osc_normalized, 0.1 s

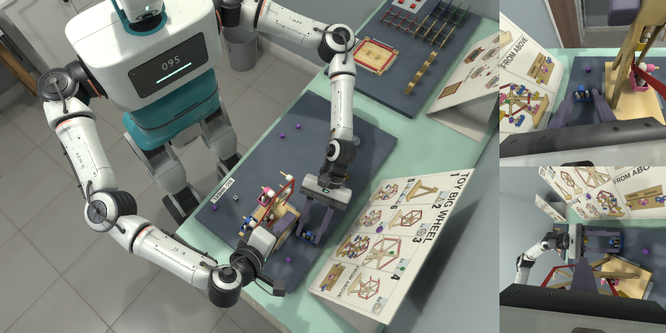R 570 28 186, -22 84 -50, 12 -48 -87, 0. L 609 77 39, 33 -63 -71, -89 -46 0, 45. Base. Camera 744 -178 972, -39 24 -89, 60 80 -5

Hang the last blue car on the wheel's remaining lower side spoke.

[0.000, 0.000, 0.000, 0.000, 0.000, 0.000, 1.00, 0.000, 0.000, 0.000, 0.000, 0.000, 0.000, 0.48, 0.000, 0.000, 0.000]
